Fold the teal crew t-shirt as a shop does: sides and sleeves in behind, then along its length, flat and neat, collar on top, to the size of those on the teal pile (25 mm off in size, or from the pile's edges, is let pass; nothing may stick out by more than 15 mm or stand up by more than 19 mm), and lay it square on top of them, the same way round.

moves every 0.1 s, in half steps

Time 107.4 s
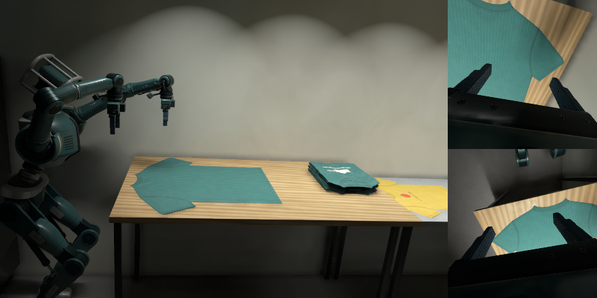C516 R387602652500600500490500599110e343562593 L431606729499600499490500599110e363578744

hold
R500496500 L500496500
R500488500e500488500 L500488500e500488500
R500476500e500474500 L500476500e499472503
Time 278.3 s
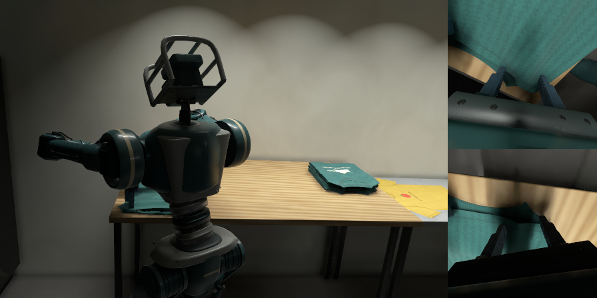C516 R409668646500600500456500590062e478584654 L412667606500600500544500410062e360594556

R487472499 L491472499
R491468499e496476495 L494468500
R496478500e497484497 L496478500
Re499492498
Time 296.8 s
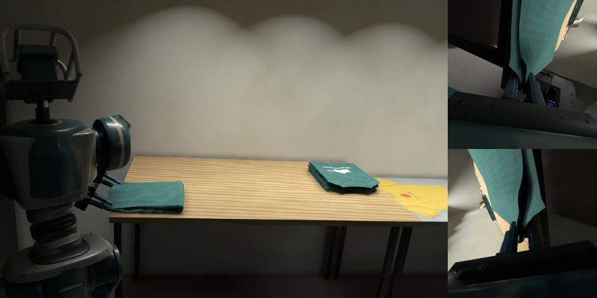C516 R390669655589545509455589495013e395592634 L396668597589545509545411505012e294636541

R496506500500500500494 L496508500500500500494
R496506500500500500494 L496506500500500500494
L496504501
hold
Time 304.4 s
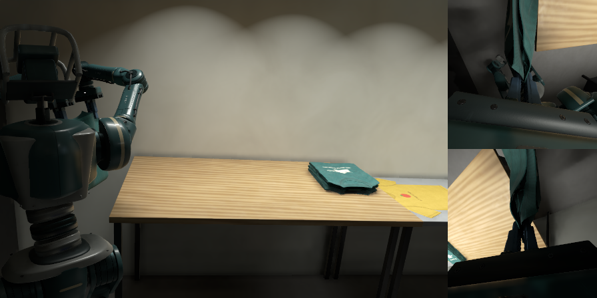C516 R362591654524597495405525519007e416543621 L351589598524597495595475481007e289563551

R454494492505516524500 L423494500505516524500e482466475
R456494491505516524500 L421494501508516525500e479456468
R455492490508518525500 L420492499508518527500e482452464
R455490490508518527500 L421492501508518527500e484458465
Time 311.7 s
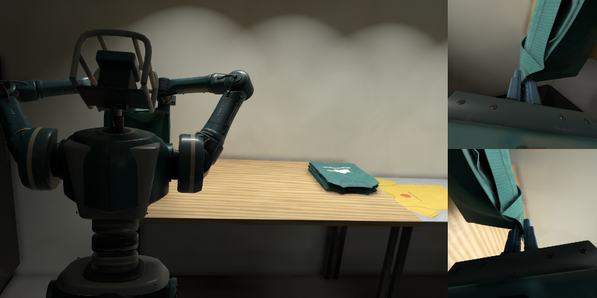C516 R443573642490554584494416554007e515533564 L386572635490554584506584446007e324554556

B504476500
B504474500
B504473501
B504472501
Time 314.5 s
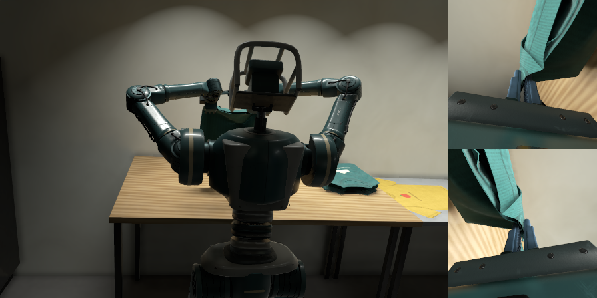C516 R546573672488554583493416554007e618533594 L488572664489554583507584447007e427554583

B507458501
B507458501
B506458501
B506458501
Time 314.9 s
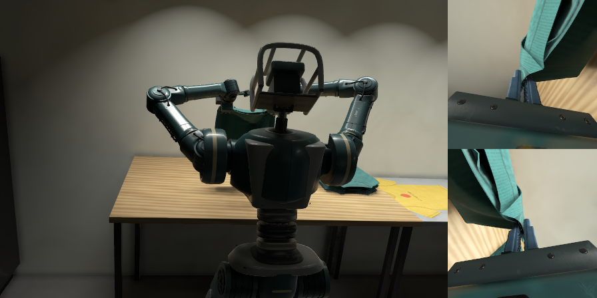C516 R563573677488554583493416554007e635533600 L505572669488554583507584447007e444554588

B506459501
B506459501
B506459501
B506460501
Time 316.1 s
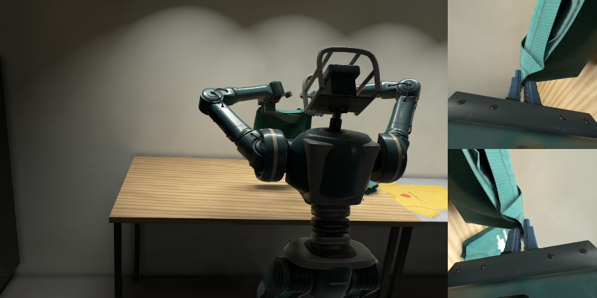C516 R609573691487554583492416554007e683533614 L551572682488554583508584447007e492554601

B505466500
B505468501
B505469501
B504470501
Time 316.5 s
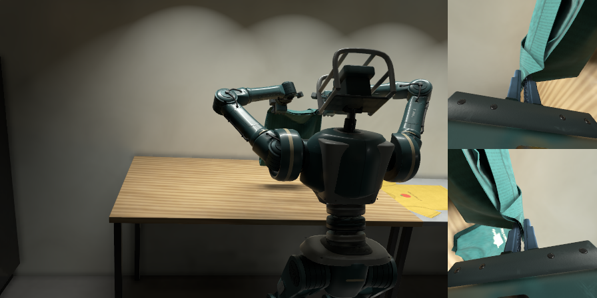C516 R622573695487554583492416553007e696533619 L564572686488554583508584447007e505554605

B504471501
B504472501
B504473500
B504475500
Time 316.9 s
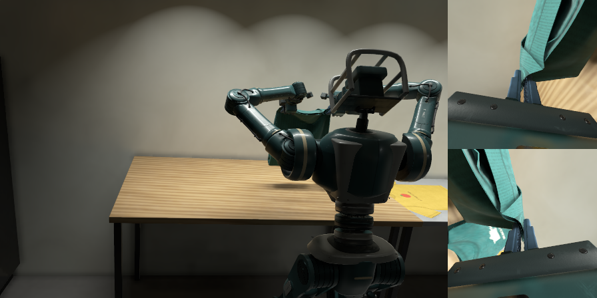C516 R633573698487554583492416553007e708533622 L576572690487554583508584447007e517554608

B504476501
B503477501
B503479501
B503480500
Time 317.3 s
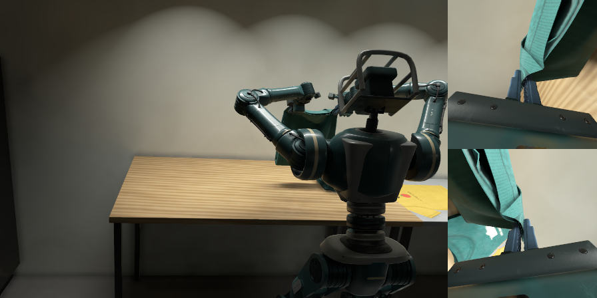C516 R642573701487554583492416553007e717533625 L585572692487554583508584447007e526554611

B503481500
B502483500
B502484501
B502486501
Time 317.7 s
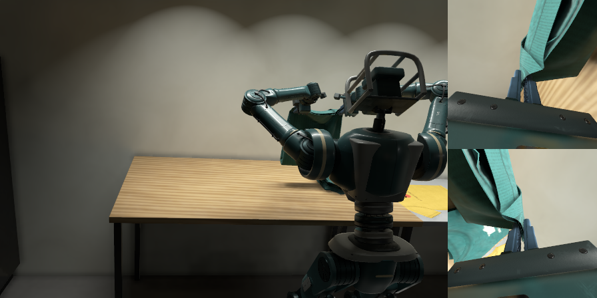C516 R649573703487554583492416553007e724533628 L591572694487554583508584447007e533554613

B502487500
B502489500
B502490500
B501492500
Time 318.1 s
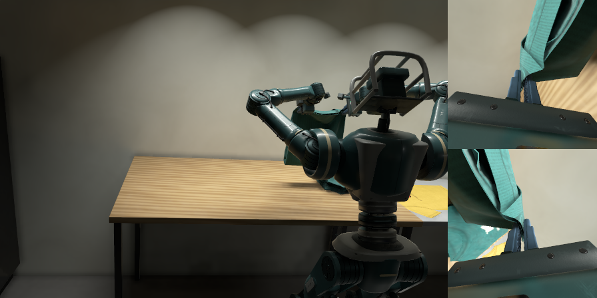C516 R653573705487554583492416553007e729533629 L596572696487554583508584447007e538554614

B501493500
B501495500
B501496500
hold
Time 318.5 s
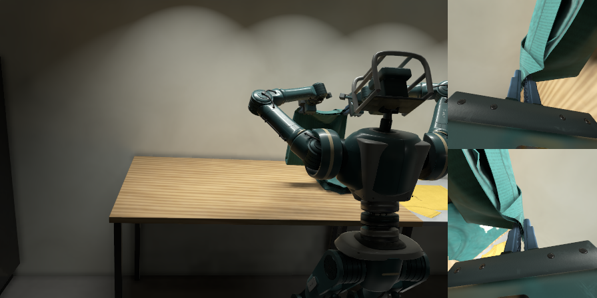C516 R655573705487554583492416553007e731533630 L598572696487554583508584447007e540554615

hold
B500499500
hold
B500497500
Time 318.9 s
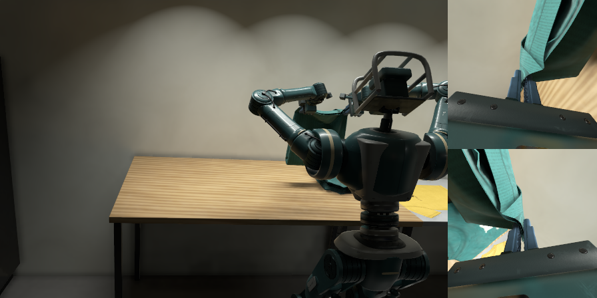C516 R655573705487554583492416553007e731533630 L598572696487554583508584447007e540554615

B500496500
B501495500
B501495500
B501494501
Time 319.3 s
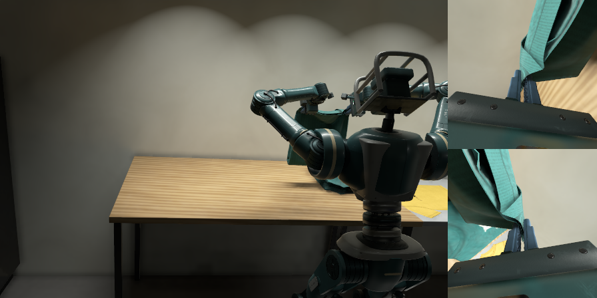C516 R657573706487554583492416553007e733533631 L600572697487554583508584447007e542554616

B501493501
B501492500
B501492500
B501491500
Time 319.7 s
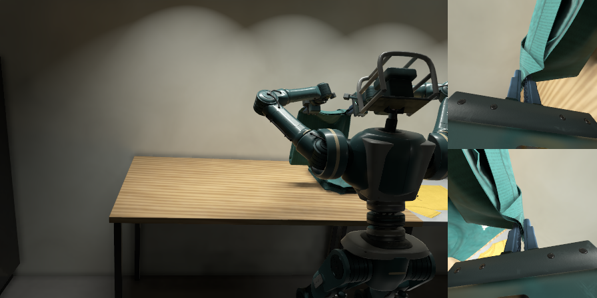C516 R660573707487554583492416553007e736533632 L603572698487554583508584447007e545554616

B501491500
B502490500
B502490500
B502489501
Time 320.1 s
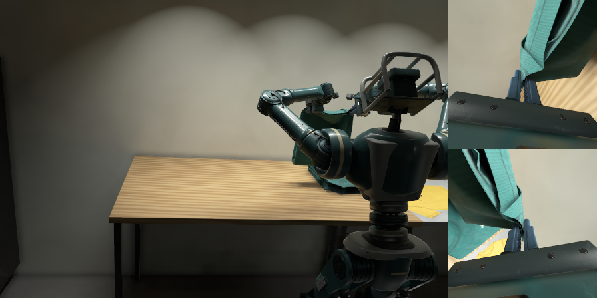C516 R664573708487554583492416553007e740533633 L607572699487554583508584447007e549554618

B501489501
B501489500
B501489500
B502489500
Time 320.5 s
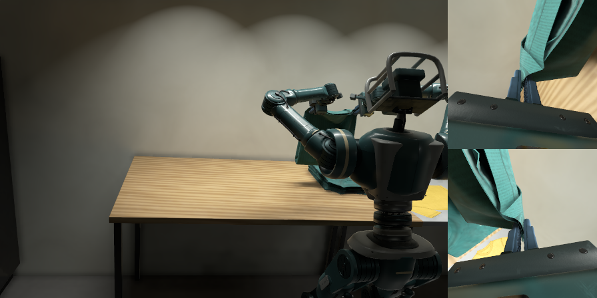C516 R669573709487554583492416553007e745533634 L611572700487554583508584447007e554554619

B502489500
B502490500
B502490500
B501490501
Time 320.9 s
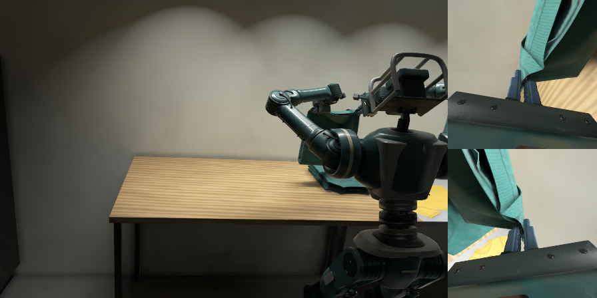C516 R673573711487554583492416553007e749533636 L616572702487554583508584447007e558554620

B501490501
B501491500
B502492500
B501492500
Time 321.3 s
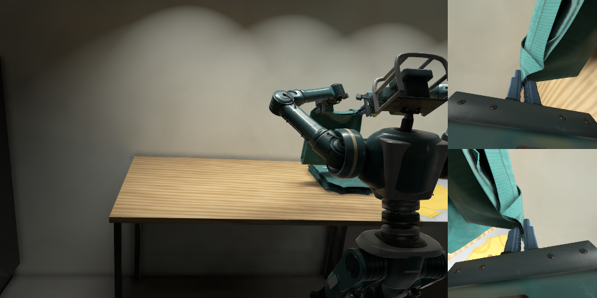C516 R676573712486554583491416553007e752533637 L619572703487554583508584447007e562554621

B501493500
B501494500
B501495500
B501495500
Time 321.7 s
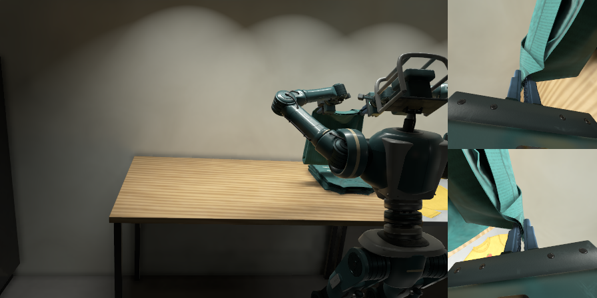C516 R679573713487554583491416553007e755533638 L622572704487554583508584447007e564554622

B500496500
B500497500
hold
hold
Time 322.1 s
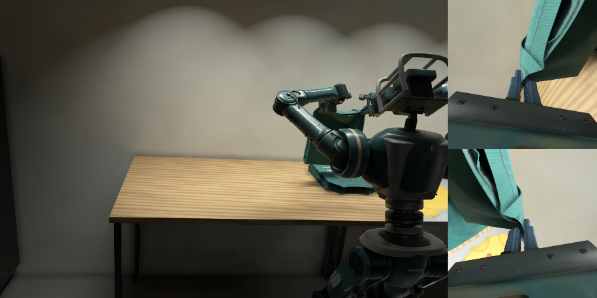C516 R680573713486554583492416553007e756533638 L623572704487554583508584447007e566554622

hold
hold
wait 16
R504500509 L504500509
R507500519503500501500 L505500519503500501500
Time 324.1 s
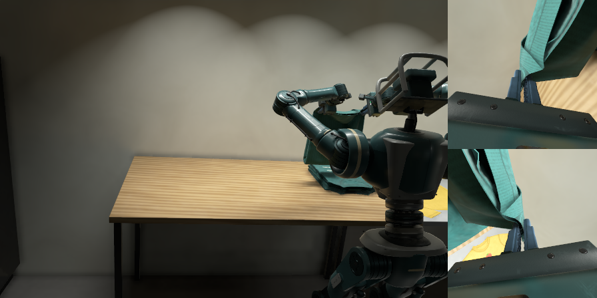C516 R680573714487554583491416553007e756533638 L623572704487554583508584447007e566554623

R509500529504502500500 L507500529504500500500
R510500531504502500500 L510500532504502500500
R509500535504500500500 L510502537504502500500
R513500538505500502500 L512502541505500502500
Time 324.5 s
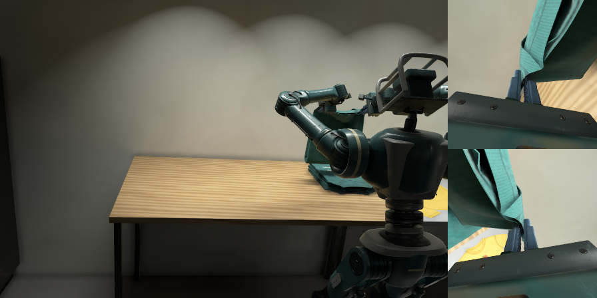C516 R682573720487552585492414551007e757535640 L624572711487551585508586449007e569555626

R515500544507502502500 L515502544505502502500
R516502545507502502500 L514502546507502502500
R514502548507502502500 L513502549506502500500
R515502550507502502500e494510513 L516500552506502500500
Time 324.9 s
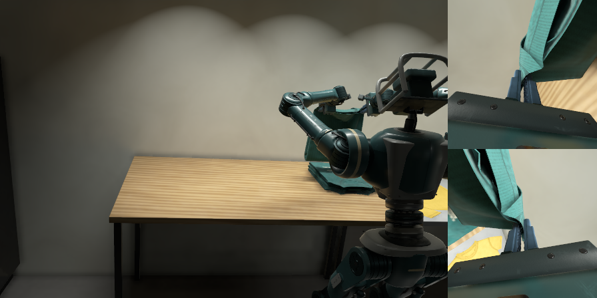C516 R685574730487548587493412547007e757538644 L627573721487548587507588452007e574556631

R516502552507502502500 L517502554507502502500
R516502552507500502500 L517502554510502503500
R516502552507500502500 L515504556509502501500
R517502554507502502500 L516504558507502502500
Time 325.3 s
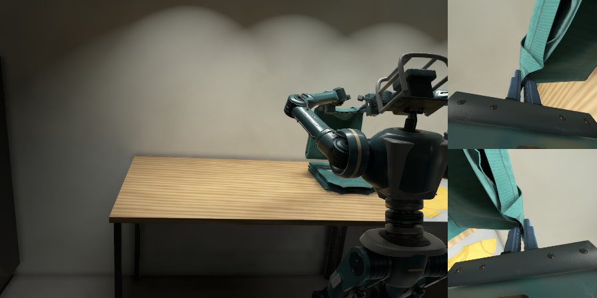C516 R688575741488544589494410543007e756541647 L631573733488544589506590457007e581559636

R517504554509502501500e498532527 L517504555507502502500
R517504554509502501500e498534527 L517504555509502501500
R517506554507502502500 L517506555509502501500
R514504552507500502500 L515508554509500501500
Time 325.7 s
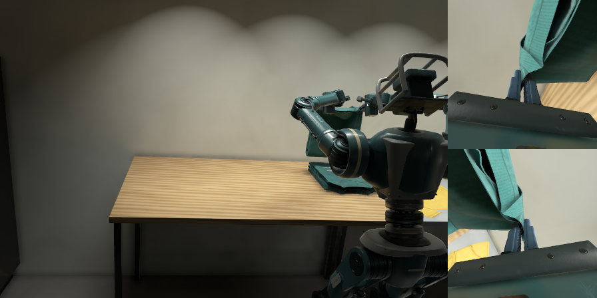C516 R692576752489539591495408539007e754547652 L634575745489539591505592461007e589562642

R515508550507500502500 L514508552509500501500
R517508549509502501500 L515508550507502502500
R514510546 L514508548507502502500
R513508544506502500500 L513510544506502500500
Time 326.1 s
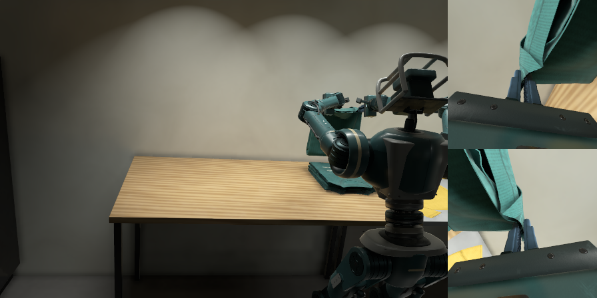C516 R695578763489535593496406535007e752552656 L637576756489535593504594466007e599566646

R512508541507502502500 L512510542506502500500
R513510538507502502500 L512510541507502502500
R511508534 L509508535
R510508531504500500500 L508508531504500500500
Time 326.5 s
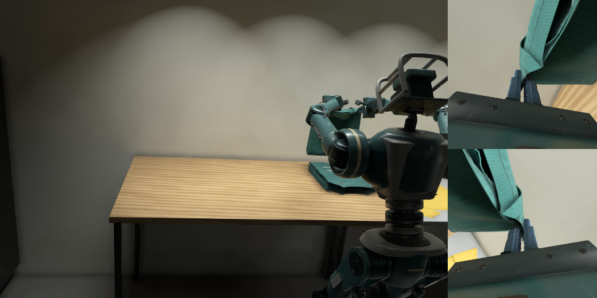C516 R698580771490531594497405531007e748556659 L640579765490531594503595469007e608570649

R508506525504500500500 L508506527506500500500
R506504521504500500500 L509506522
R503502514 L503502514
hold
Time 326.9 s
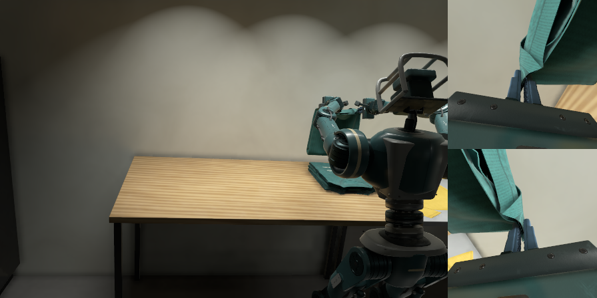C516 R699581776490529595497404529007e746559661 L641580770490529595503596471007e616573650

R499498498
hold
hold
hold
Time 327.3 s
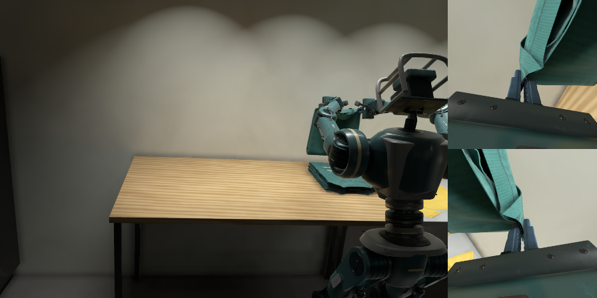C516 R699581776490529595497404529007e746559661 L641580770490529595503596471007e616573650

R500498500
hold
hold
R498498501
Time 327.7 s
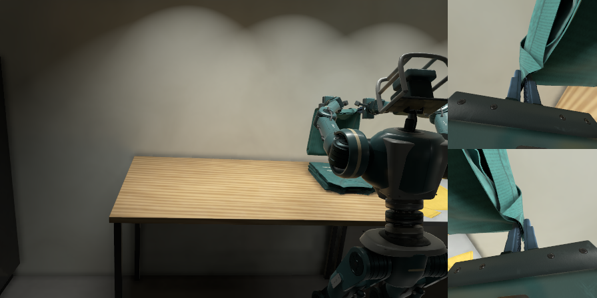C516 R699581776490529595497404529007e746559661 L641580770490529595503596471007e616573650

hold
R500498500
hold
hold
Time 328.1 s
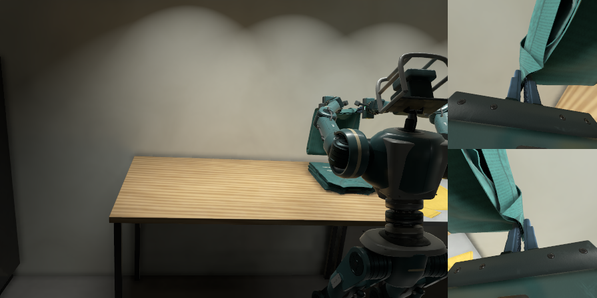C516 R699581776490529595497404529007e746559661 L641580770490529595503596471007e616573650

hold
hold
hold
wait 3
R500504500 L499504498
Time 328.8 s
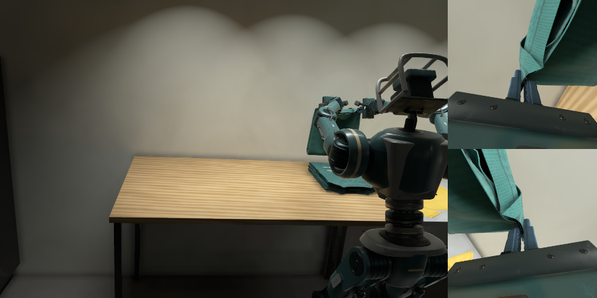C516 R699581776490529595497404529007e746559661 L641580770490529595503596471007e616573650

R501510497 L499508498
R500514496 L500512496
R502514493 L502514493
R502516489498500501500 L500516489498500501500
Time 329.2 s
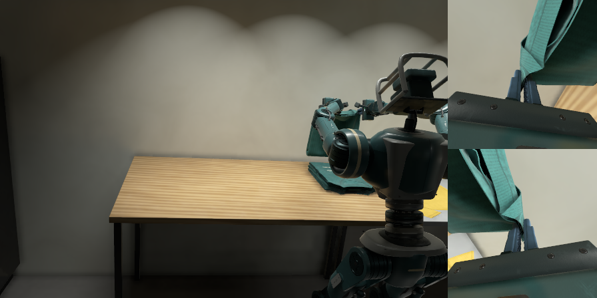C516 R699583775490529595497404529007e747560661 L641582769490529595503596471007e614574650

R501518487 L499518487
R502518484497502499500e507494495 L502520484496500500500
R502522482496502500500 L504522481496500500500
R502522478494500500500 L502522478493500498500
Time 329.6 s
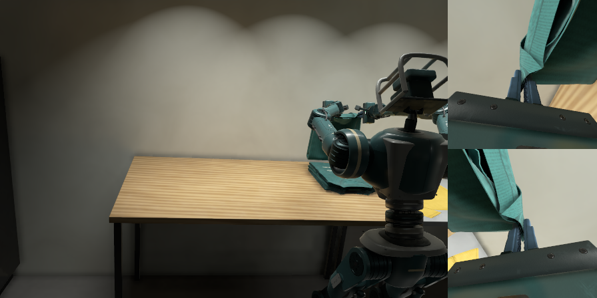C516 R699588772490532594497405531007e750559660 L641587766490532594503595468007e609574649

R504524473491500499500 L502522471491500499500
R505524464489500498500 L503524464489500500500
R503526458487500499500 L503526458487500499500
R504530455485500499500 L504528455484500498500
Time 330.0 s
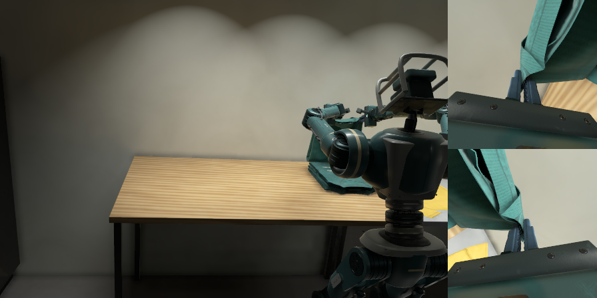C516 R700593764491539592496408539007e754558658 L642592758490539592504592461007e602573648

R504532455482500498500e527506492 L506530455482500498500e474488493
R506534455480500497500 L506534455482500498500e478488494
R504538455480500497500 L504536455480500497500
R504540455478500498500 L502540456478500498500
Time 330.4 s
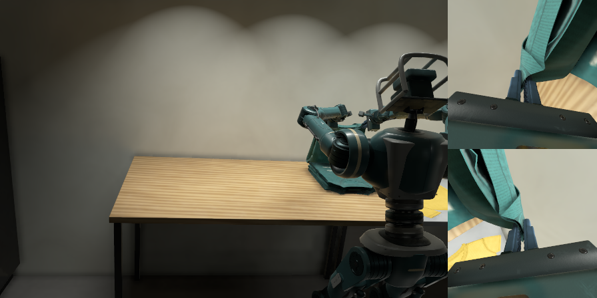C516 R701600755491551585495414551007e759558656 L643599749491551586506586449007e597571647

R504542455476500499500 L504540455476500499500
R506542455476500499500 L506544455476500499500
R504542455477500496500 L506544455475500497500
R504542455477500496500 L504544455477500496500
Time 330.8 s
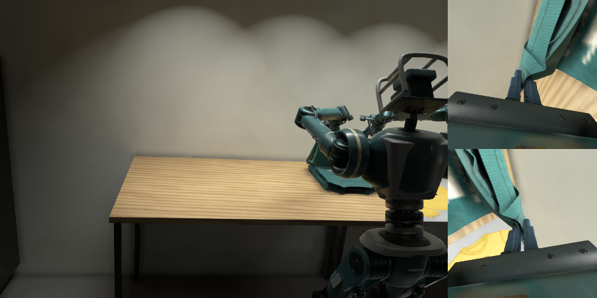C516 R702609745492565576493424565007e762558654 L644608739492565576507576435007e594572646

R504542455478500498500 L502542456478500498500
R504544455480500499500 L505542457480500499500
R505544457480500499500 L507542457480500499500
R505544457480500497500 L505544457480500497500
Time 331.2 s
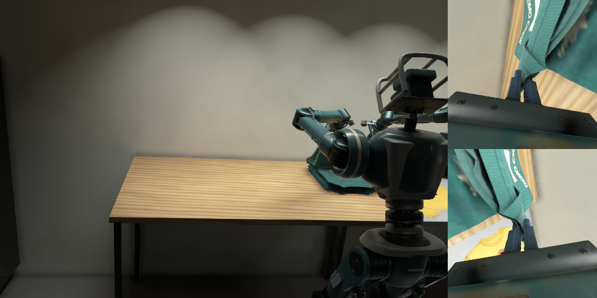C516 R703618736493575565492434575007e764560654 L645617730493575565508566425007e592574646

R506542459482500498500 L503542458482500498500
R504542460484500498500e504502499 L504540460484500498500
R504540462485500499500e502500499 L504540462485500499500
R503536464487500499500e504504499 L503538464487500499500
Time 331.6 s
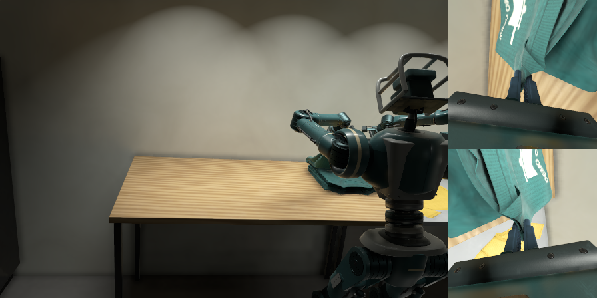C516 R704627727494583556491444582007e765560653 L646625721494583556508556418007e590576646

R503536464489500500500 L503536464489500500500
R502534467493500498500 L504532466491500499500
R503532469493500498500e514516499 L503530469493500498500
R504530471e515524501 L502530471
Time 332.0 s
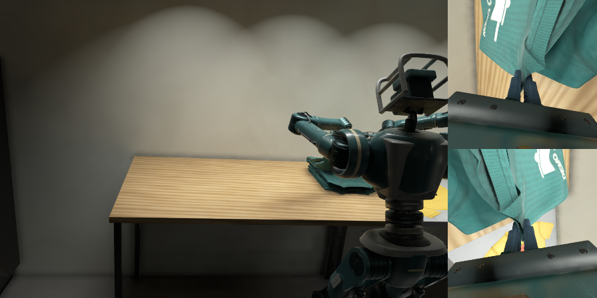C516 R704634720495586551491449586007e767563653 L647633714495586551509551414007e588579645

R502526473496500500500e515524501 L502528473496500500500
R504524477496500500500e510514498 L503524475496500500500
R502522478 L502522478496500500500
R503520480 L503520480
